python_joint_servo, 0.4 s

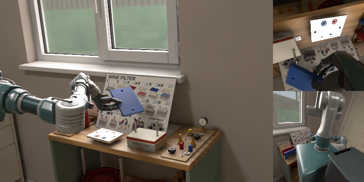R joints 70 66 -72 127 45 -62 -77, 566 -194 208, 95 -22 -21, -3 61 -79, 5, tips 16 37 125, 24 57 126, 6 57 126, -10 43 56, -22 42 51. Torso joints 623. Base. Camera -225 -1524 701, 54 80 -27, 82 -57 -7
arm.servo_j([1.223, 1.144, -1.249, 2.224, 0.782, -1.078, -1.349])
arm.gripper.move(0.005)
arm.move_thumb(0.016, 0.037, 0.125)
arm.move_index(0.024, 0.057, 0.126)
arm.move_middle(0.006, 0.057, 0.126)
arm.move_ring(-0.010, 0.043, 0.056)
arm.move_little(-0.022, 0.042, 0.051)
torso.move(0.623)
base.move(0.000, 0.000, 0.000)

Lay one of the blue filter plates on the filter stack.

arm.servo_j([1.193, 1.307, -1.363, 2.050, 0.761, -0.789, -2.037])
arm.gripper.move(0.000)
arm.move_thumb(0.017, 0.055, 0.118)
arm.move_index(0.022, 0.049, 0.123)
arm.move_middle(0.006, 0.047, 0.121)
arm.move_ring(-0.010, 0.043, 0.055)
arm.move_little(-0.021, 0.042, 0.051)
